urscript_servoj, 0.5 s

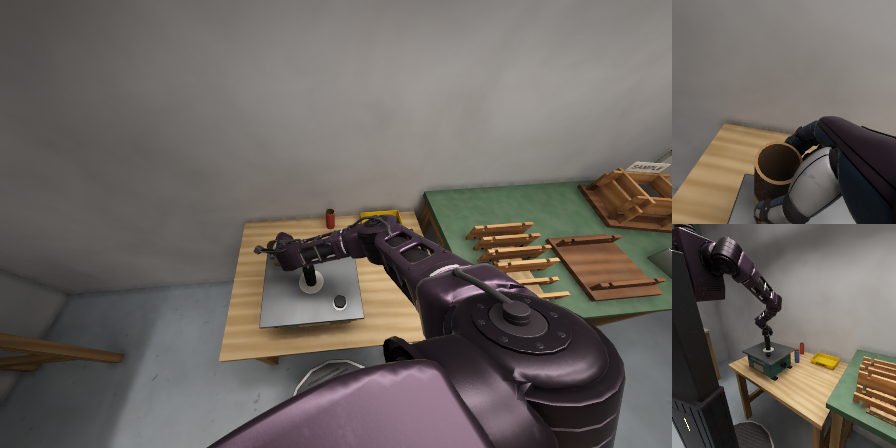R joints 52 17 -98 69 4 -50 140, 567 -8 256, 28 44 -85, 84 -55 -1, 53, tips 13 7 105, 18 72 106, 4 71 106, -11 66 103, -23 68 92. Torso joints 920. Base. Head -25 53. Camera 119 -33 932, 54 -25 -80, -42 -91 0
servoj([0.9092, 0.3010, -1.7105, 1.2097, 0.0692, -0.8766, 2.4432])
rq_move(88)
set_thumb([0.013, 0.007, 0.105])
set_index([0.018, 0.072, 0.106])
set_middle([0.004, 0.071, 0.106])
set_ring([-0.011, 0.066, 0.103])
set_little([-0.023, 0.068, 0.092])
set_torso([0.920])
set_base([0.000, 0.000, 0.0000])
set_head([-0.4339, 0.9292])

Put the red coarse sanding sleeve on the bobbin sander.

servoj([1.0114, 0.5153, -1.6948, 1.5648, 0.1407, -1.0476, 2.4225])
rq_move(34)
set_thumb([0.013, -0.002, 0.105])
set_index([0.018, 0.081, 0.106])
set_middle([0.004, 0.081, 0.105])
set_ring([-0.011, 0.081, 0.102])
set_little([-0.023, 0.081, 0.089])
